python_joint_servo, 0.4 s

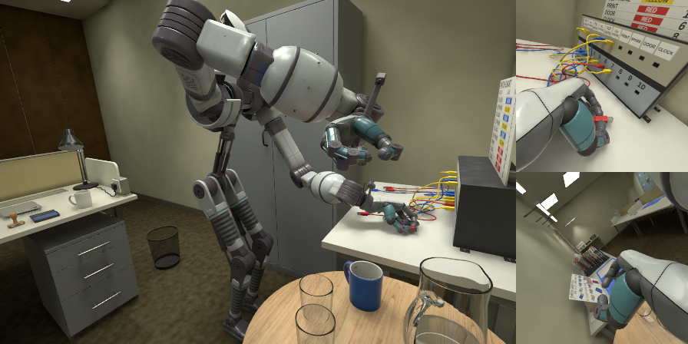R joints 139 53 -139 102 43 -109 -154, 736 -596 1157, 66 -67 -34, -71 -70 0, 7, tips 24 39 133, 26 78 135, 9 54 93. L joints 45 8 -47 88 -31 -72 131, 801 -44 785, 68 -36 -64, -47 -88 0, 0, tips 25 -43 132, 28 -73 135, 9 -54 81. Torso joints 493. Base. Camera 781 -1032 1251, -51 82 -24, 86 51 -7
right.servo_j([2.422, 0.928, -2.424, 1.779, 0.753, -1.903, -2.688])
right.gripper.move(0.007)
right.move_thumb(0.024, 0.039, 0.133)
right.move_index(0.026, 0.078, 0.135)
right.move_middle(0.009, 0.054, 0.093)
left.servo_j([0.792, 0.137, -0.820, 1.537, -0.540, -1.265, 2.293])
left.gripper.move(0.000)
left.move_thumb(0.025, -0.043, 0.132)
left.move_index(0.028, -0.073, 0.135)
left.move_middle(0.009, -0.054, 0.081)
torso.move(0.493)
base.move(0.000, 0.000, 0.000)

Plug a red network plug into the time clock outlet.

right.move_middle(0.009, 0.054, 0.092)
left.gripper.move(0.008)
left.move_thumb(0.025, -0.036, 0.132)
left.move_index(0.027, -0.079, 0.134)
left.move_middle(0.009, -0.054, 0.083)
